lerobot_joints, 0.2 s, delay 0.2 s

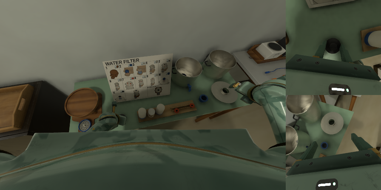R joints -22 39 23 129 49 -103 -97, 336 -512 248, 42 -43 -80, -71 -70 1, 110. L joints -9 23 -39 110 22 -79 -127, 285 138 31, 34 -10 -94, -26 -96 0, 44. Torso joints 410. Base. Head -1 63. Camera 106 -1 706, 45 -1 -89, -2 -100 0
{"right_j1.pos": -21.7, "right_j2.pos": 39.4, "right_j3.pos": 23.0, "right_j4.pos": 128.7, "right_j5.pos": 49.0, "right_j6.pos": -102.5, "right_j7.pos": -96.6, "right_grip.pos": 100, "left_j1.pos": -8.7, "left_j2.pos": 23.4, "left_j3.pos": -39.1, "left_j4.pos": 110.1, "left_j5.pos": 21.6, "left_j6.pos": -79.1, "left_j7.pos": -127.2, "left_grip.pos": 40, "t1.pos": 410.0, "forward.pos": 0.0, "left.pos": 0.0, "turn_left.pos": 0.0, "pan.pos": -1.2, "tilt.pos": 63.2}

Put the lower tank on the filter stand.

{"right_j1.pos": -21.7, "right_j2.pos": 39.4, "right_j3.pos": 23.0, "right_j4.pos": 128.7, "right_j5.pos": 49.0, "right_j6.pos": -102.5, "right_j7.pos": -96.6, "right_grip.pos": 100, "left_j1.pos": -8.9, "left_j2.pos": 23.6, "left_j3.pos": -38.6, "left_j4.pos": 112.2, "left_j5.pos": 23.0, "left_j6.pos": -81.4, "left_j7.pos": -126.8, "left_grip.pos": 40, "t1.pos": 410.0, "forward.pos": 0.0, "left.pos": 0.2, "turn_left.pos": 0.0, "pan.pos": -1.2, "tilt.pos": 63.2}
